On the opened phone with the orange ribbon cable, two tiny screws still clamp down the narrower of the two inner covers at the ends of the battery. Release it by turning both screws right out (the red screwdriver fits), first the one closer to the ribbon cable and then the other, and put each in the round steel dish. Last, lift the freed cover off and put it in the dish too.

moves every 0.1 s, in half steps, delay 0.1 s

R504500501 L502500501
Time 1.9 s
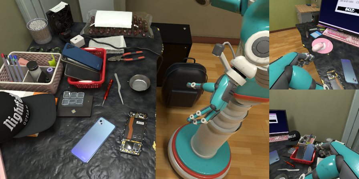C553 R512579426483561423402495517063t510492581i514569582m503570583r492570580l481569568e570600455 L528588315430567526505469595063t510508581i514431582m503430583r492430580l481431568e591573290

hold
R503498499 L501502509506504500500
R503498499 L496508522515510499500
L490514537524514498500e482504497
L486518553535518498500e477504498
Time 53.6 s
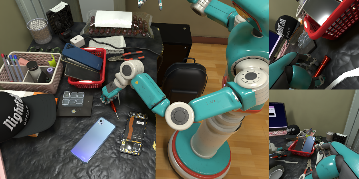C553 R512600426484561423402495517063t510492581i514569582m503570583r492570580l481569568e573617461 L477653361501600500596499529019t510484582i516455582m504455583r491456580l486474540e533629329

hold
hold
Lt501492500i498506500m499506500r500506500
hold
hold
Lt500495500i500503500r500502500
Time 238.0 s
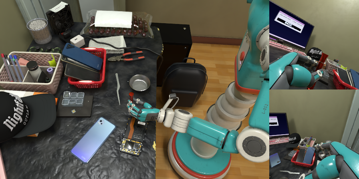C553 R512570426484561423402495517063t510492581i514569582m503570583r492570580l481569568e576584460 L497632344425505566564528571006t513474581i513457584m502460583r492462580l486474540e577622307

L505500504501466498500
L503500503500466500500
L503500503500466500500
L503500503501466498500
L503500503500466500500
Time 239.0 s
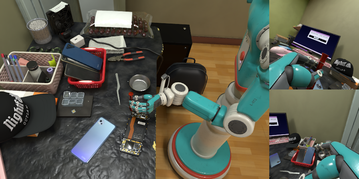C553 R512570426484561423402495517063t510492581i514569582m503570583r492570580l481569568e576584460 L497632345401506512514528595006t513474581i513458584m502460583r492462580l486474540e578633331

L501500503500466500500e471502538
L499500502500466500500e463496531
L500500500500466500500e463494531
L500500500502466501500e464490533
L500500500502468501500
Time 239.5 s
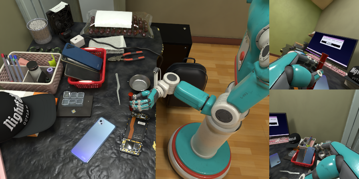C553 R512570426484561423402495517063t510492581i514569582m503570583r492570580l481569568e576584460 L497632345402506482484528595006t513474581i513457584m502460583r492462580l486474540e570632340

L502500501500480500500
L503500499
hold
hold
L502492494
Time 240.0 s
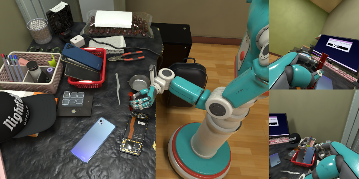C553 R512570426484561423402495517063t510492581i514569582m503570583r492570580l481569568e576584460 L497632345404506473476528593006t513474581i513458584m502460583r492462580l486474540e568632343

L502486494502502501500e494498489
L503486497502512501500e501500475
L503488497500528500500
L505492493500548500500
L505494491500564500500
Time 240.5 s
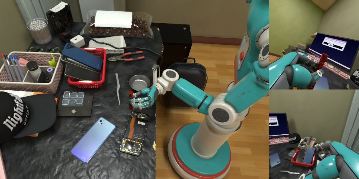C553 R512570426484561423402495517063t510492581i514569582m503570583r492570580l481569568e576584460 L497630345400506493495528596006t513474581i513458584m502460583r492462580l486474540e572632334

L504496489500574500500
L502498488500582500500
L502500490499584502500e500438389
L499498491501584503500
L497498490500582500500
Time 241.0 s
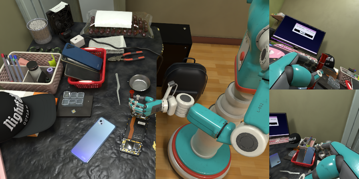C553 R512570426484561423402495517063t510492581i514569582m503570583r492570580l481569568e576584460 L497629345422505562560528575006t513474581i513458584m502460583r492462580l486474540e575620306

L497500492500580500500
L496502494500576500500
L496504494500574500500
L498504495499564497500
L501504498499550497500
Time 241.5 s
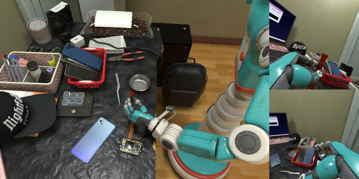C553 R512570426484561423402495517063t510492581i514569582m503570583r492570580l481569568e576584460 L497630343481506598594528516006t513474581i513458584m502460583r492462580l486474540e563606300

L504504501501528498500
L504506501501512498500
L504506501
L504504501
hold
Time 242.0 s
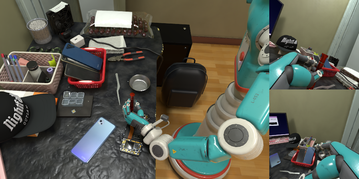C553 R512570426484561423402495517063t510492581i514569582m503570583r492570580l481569568e576584460 L497632343490506599596527508006t513474581i513458584m502460583r492462580l486474540e560607302

L504500501
hold
hold
L503500503500486500500
L505500504500472500500
L507500503500466500500
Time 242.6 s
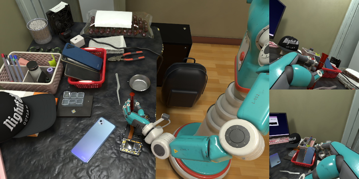C553 R512570426484561423402495517063t510492581i514569582m503570583r492570580l481569568e576584460 L497632344481506598595528517006t513474581i513458584m502460583r492462580l486474540e562607301

L507500503500466500500
L506500502500466500500
L506500502500464500500
L506500502500464500500
L506500502500466500500e528532515
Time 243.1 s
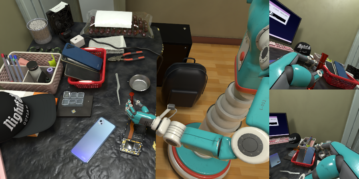C553 R512570426484561423402495517063t510492581i514569582m503570583r492570580l481569568e576584460 L497632344449505586583528548006t513474581i513457584m502460583r492462580l486474540e570613301

L505500504500466500500
L505500504500466500500
L506500502501466498500
L506500502501466498500
L503500503500466500500
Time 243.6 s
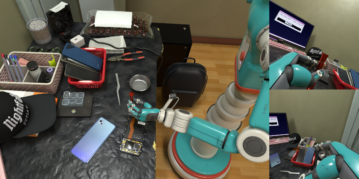C553 R512570426484561423402495517063t510492581i514569582m503570583r492570580l481569568e576584460 L497632344425505566565527571006t513474581i513458584m502460583r492462580l486474540e578622307

L503500503500466500500
L503500503500464500500
L503500503501464498500
L503500503501466498500
L503500503500466500500
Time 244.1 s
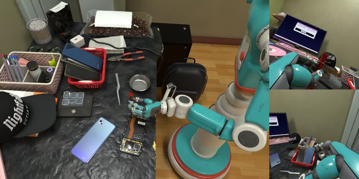C553 R512570426484561423402495517063t510492581i514569582m503570583r492570580l481569568e576584460 L497632345410506543542527586006t513474581i513458584m502460583r492462580l486474540e580629319

L503500503500466500500
L503500503500466500500
L501500503500466500500
L501500503500466500500
L501500503500466500500e478506545
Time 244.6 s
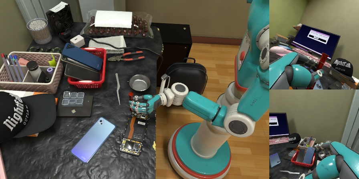C553 R512570426484561423402495517063t510492581i514569582m503570583r492570580l481569568e576584460 L497632345401506510511528595006t513474581i513458584m502460583r492462580l486474540e578633332

L501500503500466500500e471500538
L501500503500466500500e466496534
L502500501500466500500e464494533
L500500500500466500500e461492534
L500500500500468500500
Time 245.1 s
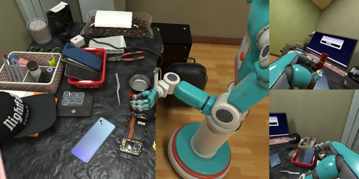C553 R512570426484561423402495517063t510492581i514569582m503570583r492570580l481569568e576584460 L497632345402506482484528595006t513474581i513457584m502460583r492462580l486474540e571633340

L500500500502480501500
hold
hold
L503492497e493498495
L503486497501502498500e494498489
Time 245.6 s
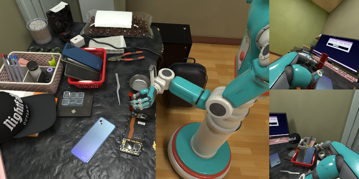C553 R512570426484561423402495517063t510492581i514569582m503570583r492570580l481569568e576584460 L497631345404506473476528593006t513474581i513458584m502460583r492462580l486474540e568632343

L502484494500512500500e502500477
L504486495500528500500e515504461
L507490494500548500500e527502435
L507496492500564500500
L506498489499576502500
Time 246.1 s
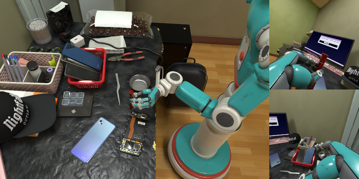C553 R512570426484561423402495517063t510492581i514569582m503570583r492570580l481569568e576584460 L497629345401506513514528595006t513474581i513458584m502460583r492462580l486474540e574632329

L504498489500582500500
L504498491500584500500
L503498493502584501500
L501500492499582502500e475428426
L500502494500578500500e458428448
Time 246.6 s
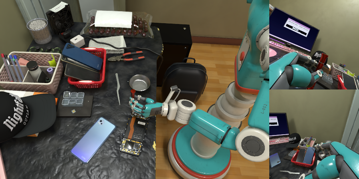C553 R512570426484561423402495517063t510492581i514569582m503570583r492570580l481569568e576584460 L498629345432505573571529564006t513474581i513458584m502460583r492462580l486474540e575617302

L498502493501576498500
L498502493500574500500
L498502495500564500500
L501502498499550497500
L504502501499530497500
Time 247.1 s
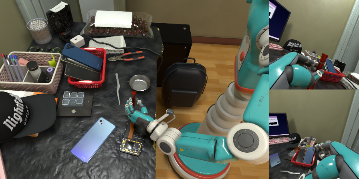C553 R512570426484561423402495517063t510492581i514569582m503570583r492570580l481569568e576584460 L499630343485506599595528513006t513474581i513458584m502460583r492462580l486474540e562605300

L506500502501512498500
hold
hold
L497500501
L494502500
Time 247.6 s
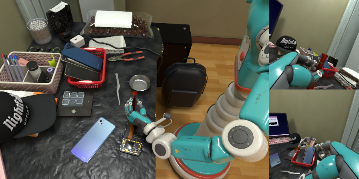C553 R512570426484561423402495517063t510492581i514569582m503570583r492570580l481569568e576584460 L498631343490506599596527508006t513474581i513458584m502460583r492462580l486474540e561605301

L496504500
L497504501
L502504501
L504504501
L504504501
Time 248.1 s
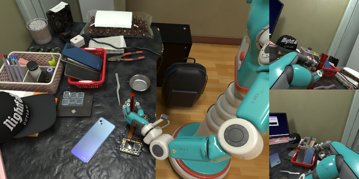C553 R512570426484561423402495517063t510492581i514569582m503570583r492570580l481569568e576584460 L497632343490506599596528508006t513474581i513458584m502460583r492462580l486474540e560607302

hold
hold
hold
L502496501
L503492499
hold
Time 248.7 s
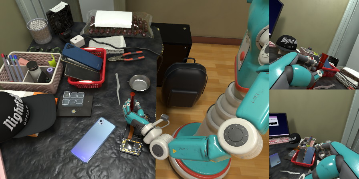C553 R512570426484561423402495517063t510492581i514569582m503570583r492570580l481569568e576584460 L497632343490506599596527508006t513474581i513458584m502460583r492462580l486474540e560607302

hold
L502502501
L502504501
hold
hold
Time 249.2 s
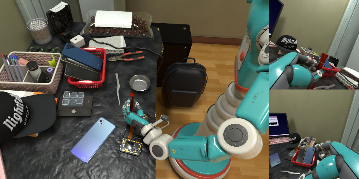C553 R512570426484561423402495517063t510492581i514569582m503570583r492570580l481569568e576584460 L497632343490506599596528508006t513474581i513458584m502460583r492462580l486474540e560607302

L502496501
L502492501
L504494500
L506500500
L506504500
L504506501
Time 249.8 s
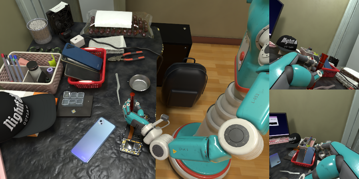C553 R512570426484561423402495517063t510492581i514569582m503570583r492570580l481569568e576584460 L497632343490506599596527508006t513474581i513458584m502460583r492462580l486474540e560607302

hold
hold
hold
L503502499500484500500
L504500500500470500500
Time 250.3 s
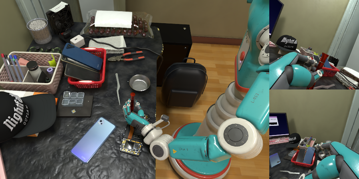C553 R512570426484561423402495517063t510492581i514569582m503570583r492570580l481569568e576584460 L497632343486505599595528512006t513474581i513457584m503460583r492462580l486474540e561607302

L507500503499464497500
L507500503499462497500
L506500502500462500500
L506500502500464500500
L506500502500464500500
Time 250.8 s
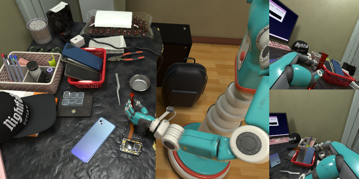C553 R512570426484561423402495517063t510492581i514569582m503570583r492570580l481569568e576584460 L497632344457506590588527540006t513474581i513457584m503460583r492462580l486474540e570612300

L505500504500464500500
L505500504500462500500e534544530
L505500504500462500500
L505500504500464500500
L503500503501464498500
